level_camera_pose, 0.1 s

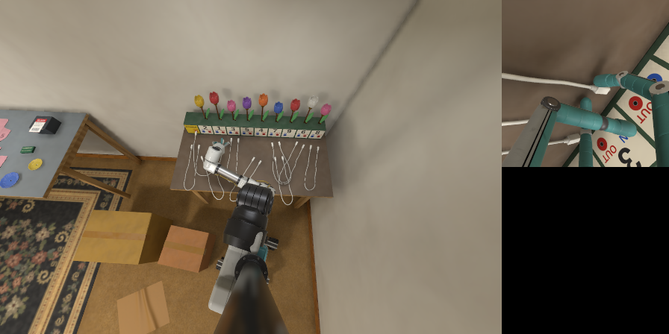R -200 1132 669, 3 76 65, 4 -65 76, 47, tips 0 54 155, 16 9 199, -15 9 199. Base. Head -72 66. Camera 1991, 0 92 40, 100 0 0
R450783417503576565504435576047t500500500i500500500m500500500 B500500500 E500500

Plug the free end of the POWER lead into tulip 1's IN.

R450781417503576565504435576047t500499499i500500499
